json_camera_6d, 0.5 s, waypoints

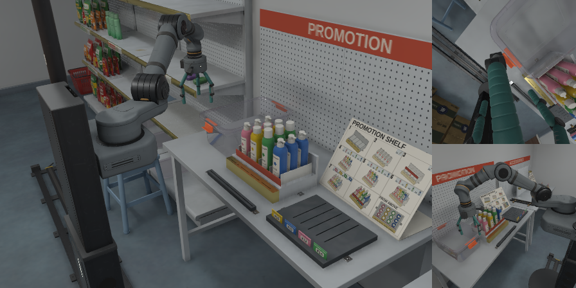R -81 -200 1902, 5 89 45, 87 -26 41, 124. Base. Camera 944, -5 -89 -45
{"arm": {"position": [-0.081, -0.200, 1.902], "rotation": [-0.487, -0.372, 0.790, 0.872, -0.263, 0.413], "gripper": 0.124}, "base": [0.000, 0.000, 0.000]}

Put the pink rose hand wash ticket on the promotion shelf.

{"arm": {"position": [-0.018, -0.125, 1.815], "rotation": [-0.486, -0.370, 0.791, 0.872, -0.260, 0.414], "gripper": 0.091}, "base": [0.000, 0.000, 0.000]}
